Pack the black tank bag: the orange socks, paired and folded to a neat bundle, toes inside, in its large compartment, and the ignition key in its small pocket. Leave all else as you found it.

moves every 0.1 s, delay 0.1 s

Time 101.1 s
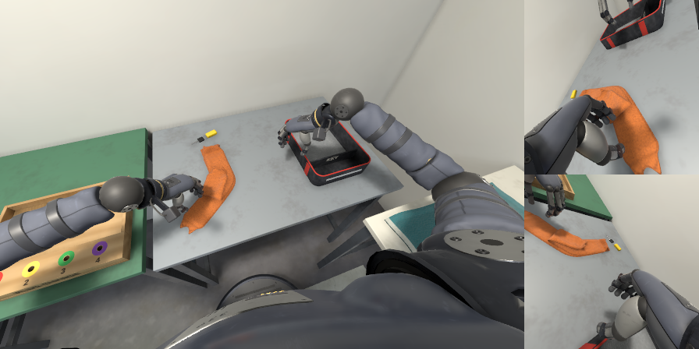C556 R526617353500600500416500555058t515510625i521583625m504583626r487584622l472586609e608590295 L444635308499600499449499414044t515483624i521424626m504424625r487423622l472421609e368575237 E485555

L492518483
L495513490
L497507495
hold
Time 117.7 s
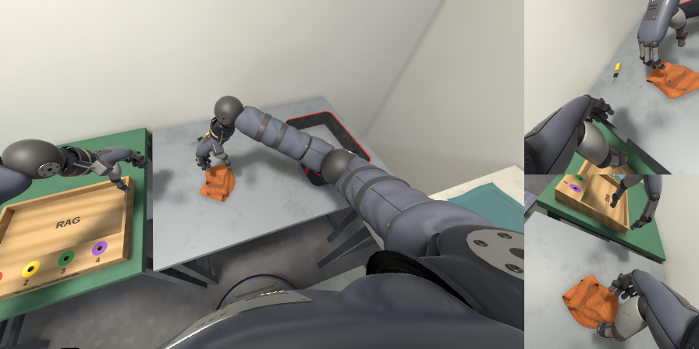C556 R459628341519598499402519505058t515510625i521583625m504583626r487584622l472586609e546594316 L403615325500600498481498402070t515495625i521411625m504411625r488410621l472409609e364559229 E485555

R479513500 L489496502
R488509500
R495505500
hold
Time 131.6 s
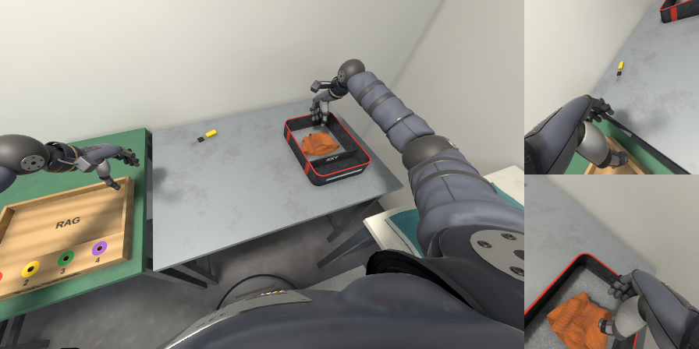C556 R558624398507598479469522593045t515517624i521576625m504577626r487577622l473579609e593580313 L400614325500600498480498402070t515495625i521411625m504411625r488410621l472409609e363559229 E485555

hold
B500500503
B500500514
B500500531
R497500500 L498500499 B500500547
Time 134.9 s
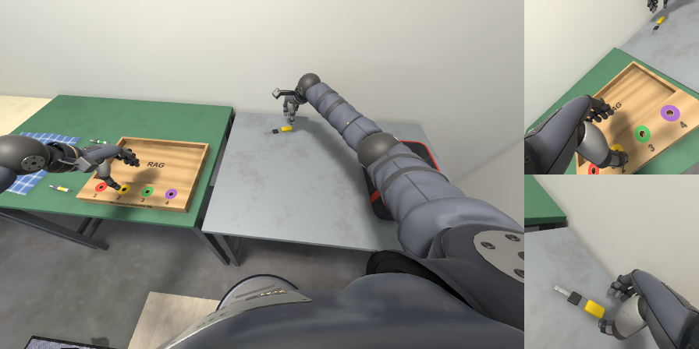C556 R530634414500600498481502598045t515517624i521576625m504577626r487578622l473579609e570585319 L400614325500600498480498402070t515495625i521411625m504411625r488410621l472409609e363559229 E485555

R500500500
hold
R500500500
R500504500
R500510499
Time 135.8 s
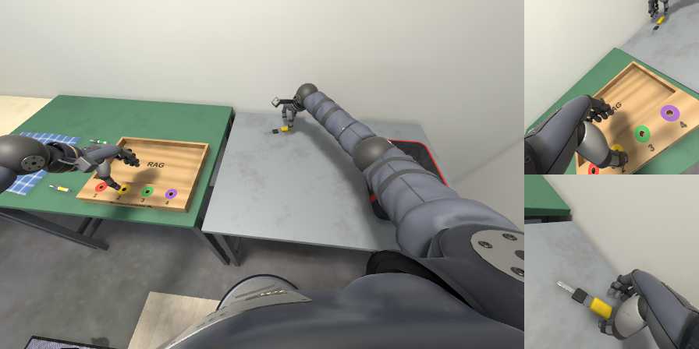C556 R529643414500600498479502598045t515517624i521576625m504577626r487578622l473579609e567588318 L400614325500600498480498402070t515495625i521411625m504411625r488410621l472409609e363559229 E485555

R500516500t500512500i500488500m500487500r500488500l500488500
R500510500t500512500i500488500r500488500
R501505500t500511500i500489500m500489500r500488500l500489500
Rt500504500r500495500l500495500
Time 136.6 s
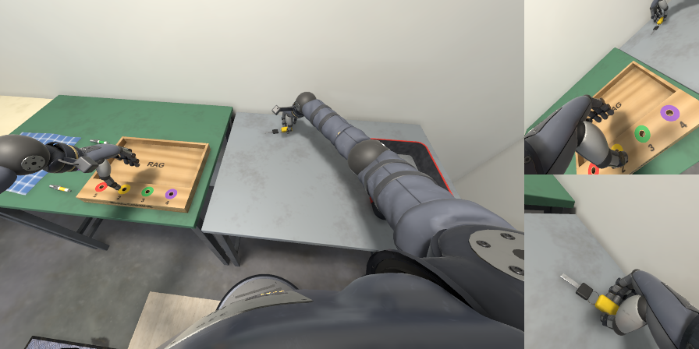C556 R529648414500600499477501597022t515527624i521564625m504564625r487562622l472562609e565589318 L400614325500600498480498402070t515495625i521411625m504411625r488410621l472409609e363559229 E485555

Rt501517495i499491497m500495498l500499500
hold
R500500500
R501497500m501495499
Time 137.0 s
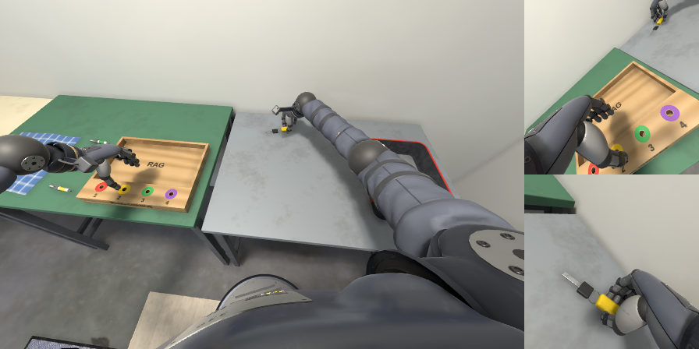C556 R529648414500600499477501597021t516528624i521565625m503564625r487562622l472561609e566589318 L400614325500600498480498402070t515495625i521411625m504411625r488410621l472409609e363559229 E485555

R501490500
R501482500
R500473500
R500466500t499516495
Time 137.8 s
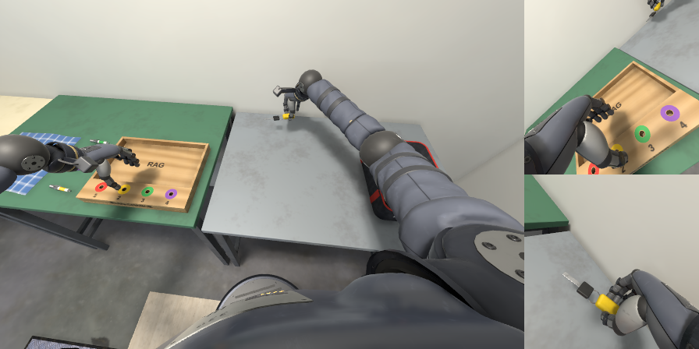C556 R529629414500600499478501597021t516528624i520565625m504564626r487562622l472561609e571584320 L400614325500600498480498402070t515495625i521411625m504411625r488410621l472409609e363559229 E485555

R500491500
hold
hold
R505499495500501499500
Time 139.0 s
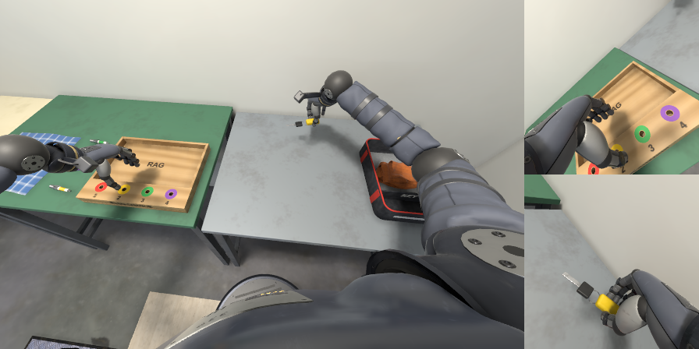C556 R552620391512599499487502599021t516528624i520565625m504564626r487562622l472561609e598584307 L400614325500600498480498402070t515495625i521411625m504411625r488410621l472409609e363559229 E485555

R541495459500504494500
R541496459499504494500t498516496i500491498m500495498r501497499
R541497459499504495500
R541499459500504495500
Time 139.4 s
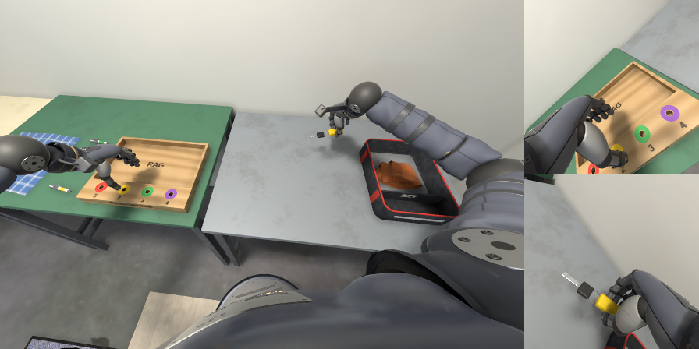C556 R572618371521598499493502600021t515528624i521564625m504564625r487563622l472561609e620574289 L400614325500600498480498402070t515495625i521411625m504411625r488410621l472409609e363559229 E485555

R541499459500504495500
R540499459500504494500
R540499460500504494500
R540499460500504495500
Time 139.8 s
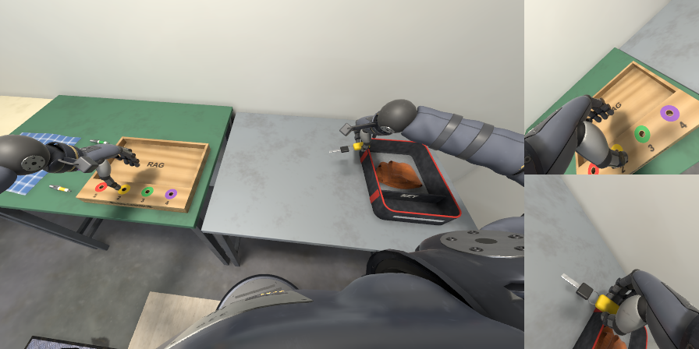C556 R590617354529596499499502600021t515528624i521564625m504564625r488563622l472561609e631554273 L400614325500600498480498402070t515495625i521411625m504411625r488410621l472409609e363559229 E485555

R540498460500504495500
R541498459500504495500e500444467
R541499459499504495500
R540499460500504495500
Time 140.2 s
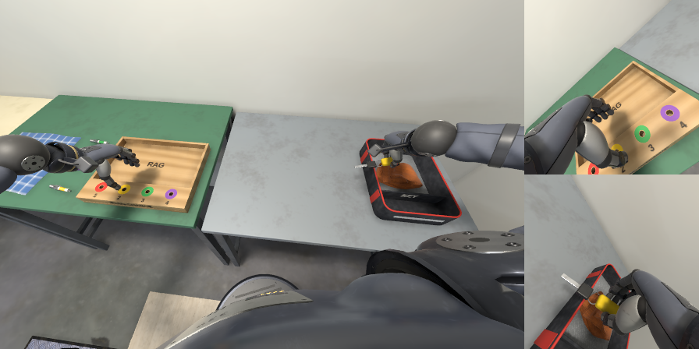C556 R608616336536593497505501600021t515528624i521564625m504564625r488563622l472561609e632530259 L400614325500600498480498402070t515495625i521411625m504411625r488410621l472409609e363559229 E485555

R540500460500504494500
R538501462500504495500
R535503465500503496500
R530505470
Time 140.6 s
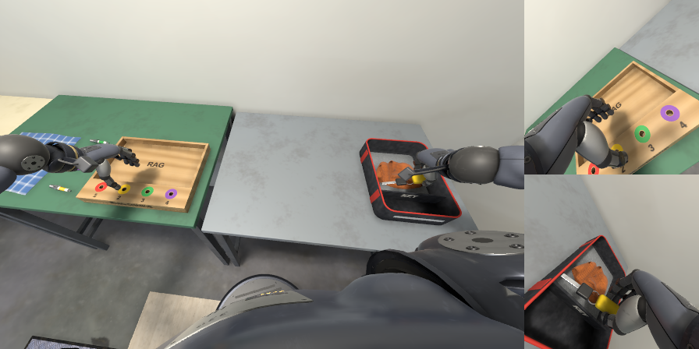C556 R624617320543590496511500599021t515528624i521564625m504564625r488563622l472561609e629516247 L400614325500600498480498402070t515495625i521411625m504411625r488410621l472409609e363559229 E485555

R524506476
R517505483
R511504490
R505502495
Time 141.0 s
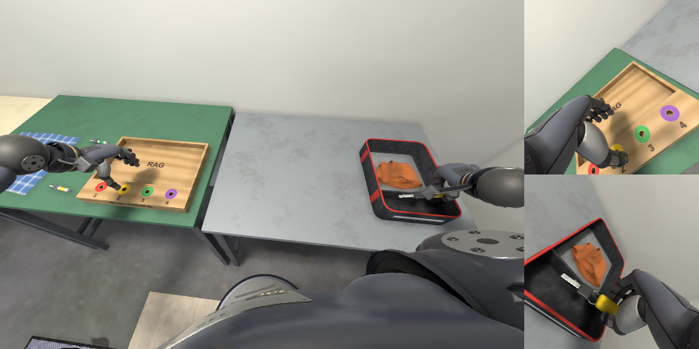C556 R632619312543590495511500599021t515528624i521564625m504564625r488563622l472561609e627514241 L400614325500600498480498402070t515495625i521411625m504411625r488410621l472409609e363559229 E485555

hold
hold
hold
R501504500500501499500
R501509500
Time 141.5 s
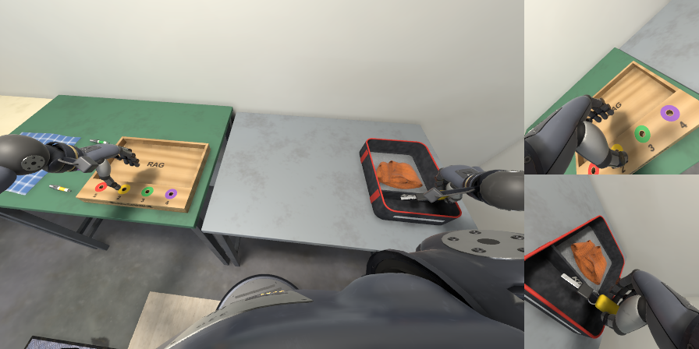C556 R632619312543590495511500599021t515528624i521564625m504564625r488563622l472561609e627514241 L400614325500600498480498402070t515495625i521411625m504411625r488410621l472409609e363559229 E485555

R502516500
R503521500
R503525500500501500500
R501525500
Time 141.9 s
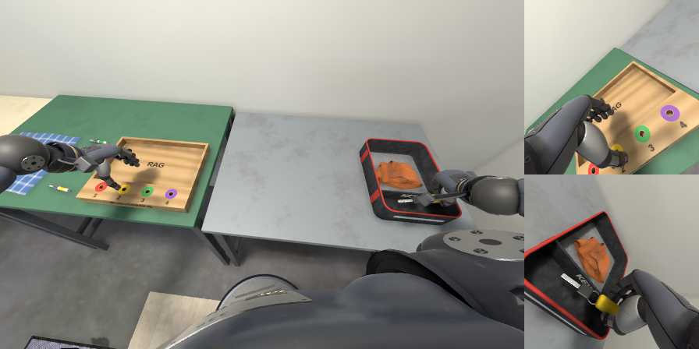C556 R633626311544590495512500599021t515528624i521564625m504564625r488563622l472561609e630519243 L400614325500600498480498402070t515495625i521411625m504411625r488410621l472409609e363559229 E485555

R500521500
R500516500t500513497i500494499m500497499r500498499
R500510500t500504499i500498500m500499500r500499500
R500506500t500499500i500501500m500501500r500501500l500501500
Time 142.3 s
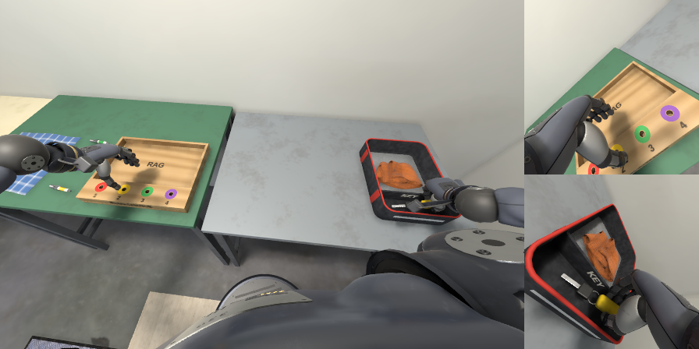C556 R634635312544590495512500599022t515528624i521565626m504564625r487563622l472561609e632527248 L400614325500600498480498402070t515495625i521411625m504411625r488410621l472409609e363559229 E485555

Rt500498500i500502500m500502500r500502500l500503500
Rt500497500i500503500m500503500r500504500l500504500
Rt500497500i500504500m500504500r500504500l500504500
Ri500502500r500505500l500505500
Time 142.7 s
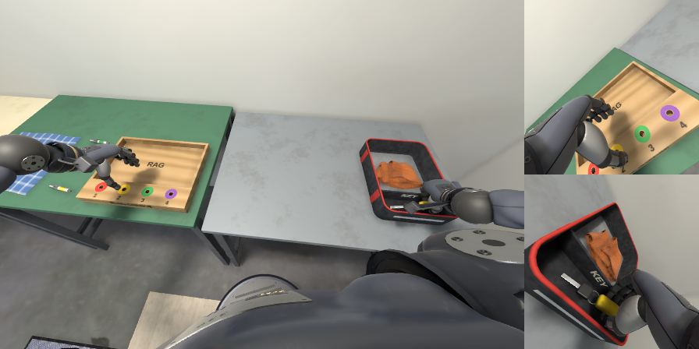C556 R634637312544590495512500599026t515525625i521567626m504566626r487565622l472564609e633528248 L400614325500600498480498402070t515495625i521411625m504411625r488410621l472409609e363559229 E485555

Rt500499500i500501500l500507500
hold
hold
R500495499t500501500
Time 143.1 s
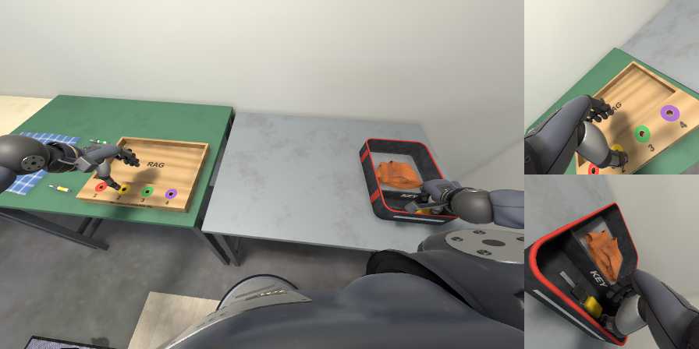C556 R634636312544590495512500599031t515523625i521569626m504569626r487570622l472571609e633528248 L400614325500600498480498402070t515495625i521411625m504411625r488410621l472409609e363559229 E485555

R500489500
R498482501
R495477503500500502500t500497500i500504500m500503500r500503500l500503500
R489475508500500504500t500488500i500512500m500512500r500511500l501509500
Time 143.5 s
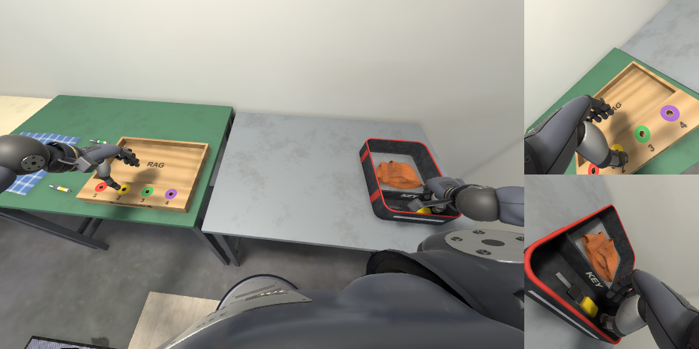C556 R633631312544590495512500599030t515524625i521569626m504569626r487570622l472572609e631522245 L400614325500600498480498402070t515495625i521411625m504411625r488410621l472409609e363559229 E485555

R484476513500500506500t500483500i500517500m500515500r500513500l501515500
R477479518501500508500m500513500r500513500
R472482522501500509500r500508500l500506500
R470484523501500510500l500502500
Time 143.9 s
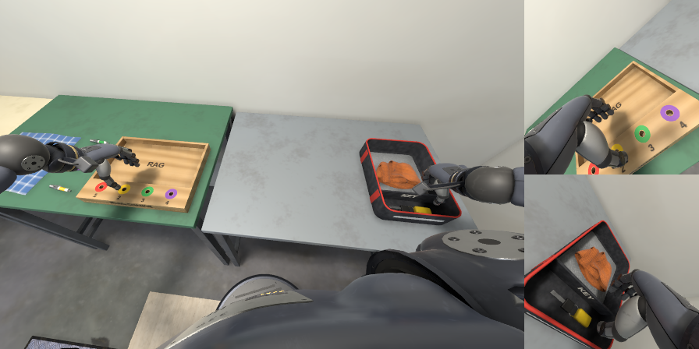C556 R625621318535594495513500599062t515508625i521586626m504585626r487585622l473587609e629518246 L400614325500600498480498402070t515495625i521411625m504411625r488410621l472409609e363559229 E485555

R470485524501500511500l499502500
R470485524502500511500
R470485524502499511500
R470485524502499510500
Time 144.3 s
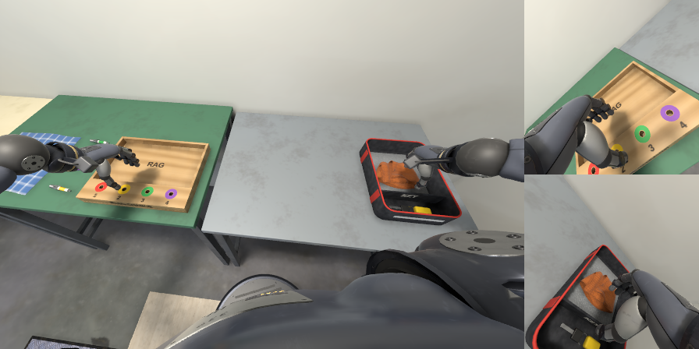C556 R611615329520598497512500599065t515507624i521587626m504586626r487587622l472589609e629518250 L400614325500600498480498402070t515495625i521411625m504411625r488410621l472409609e363559229 E485555

R470485523501500510500
R473486521501500510500
R477488519501500509500
R483491514501500506500
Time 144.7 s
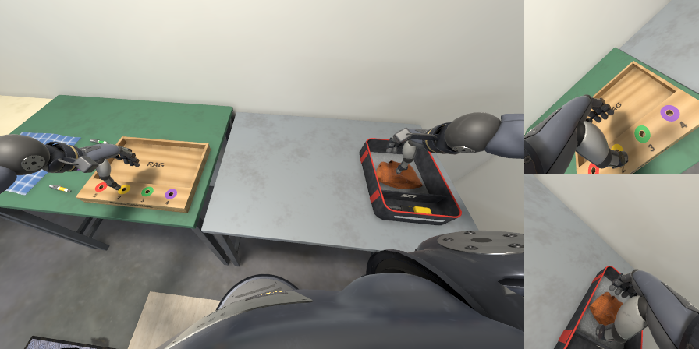C556 R598609338505600499512501599065t515507624i521587626m504586626r487587622l472589609e631522254 L400614325500600498480498402070t515495625i521411625m504411625r488410621l472409609e363559229 E485555

R489495508501500504500
R495497504
R498499501
hold
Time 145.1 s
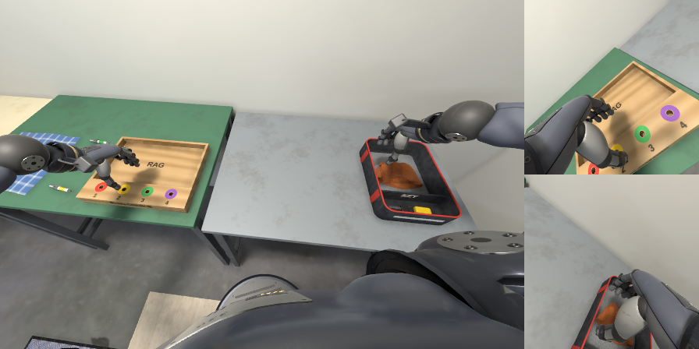C556 R594607341500600500512500599065t515507624i521587626m504586626r487587622l472589609e631524256 L400614325500600498480498402070t515495625i521411625m504411625r488410621l472409609e363559229 E485555

hold
hold
hold
hold
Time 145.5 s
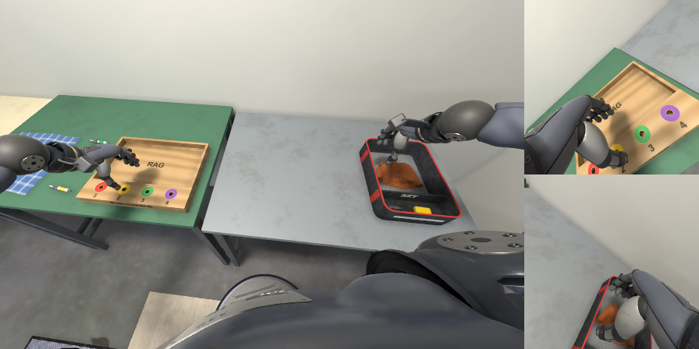C556 R594607341500600500512500599065t515507624i521587626m504586626r487587622l472589609e631524256 L400614325500600498480498402070t515495625i521411625m504411625r488410621l472409609e363559229 E485555

hold
hold
hold
hold
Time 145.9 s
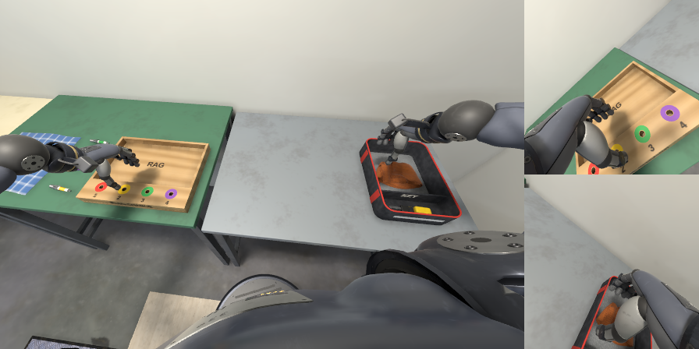C556 R594607341500600500512500599065t515507624i521587626m504586626r487587622l472589609e631524256 L400614325500600498480498402070t515495625i521411625m504411625r488410621l472409609e363559229 E485555

done
